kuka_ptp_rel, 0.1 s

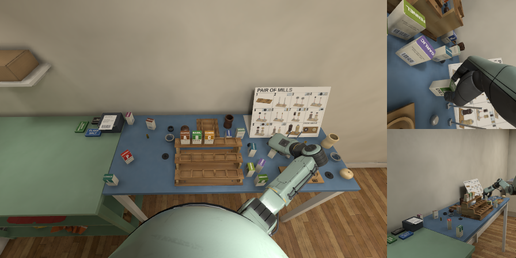R joints 47 31 70 44 -78 -106, 640 -392 71, 41 -29 -87, 66 75 6, 12, tips 19 33 148, 21 77 150, 8 52 81, -13 48 72. Torso joints 722. Base. Head 5 50. Camera 107 6 837, 64 5 -77, 8 -100 0

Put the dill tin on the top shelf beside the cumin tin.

PTP_REL {A1 -0.64, A2 -1.13, A3 4.42, A4 -1.32, A5 -0.90, A6 3.91}
GRIP(0.0)
SET_thumb({thumb_x -0.1, thumb_y -2.1, thumb_z 0.5})
SET_index({index_x -0.6, index_y 2.5, index_z 1.1})
SET_ring({ring_x 0.0, ring_y 0.1, ring_z -1.0})
